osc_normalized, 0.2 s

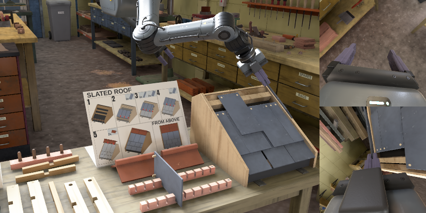R 303 -717 301, 64 -11 -76, -70 35 -63, 4. L 429 382 140, 55 -38 -74, -75 -61 -25, 94. Base. Camera -598 -1732 671, 39 85 -35, 91 -41 1

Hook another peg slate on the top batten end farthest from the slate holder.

[0.063, 0.079, -0.116, 0.026, -0.195, -0.092, 1.00, 0.000, 0.000, 0.000, 0.000, 0.000, 0.000, -1.00, 0.000, 0.000, 0.000]
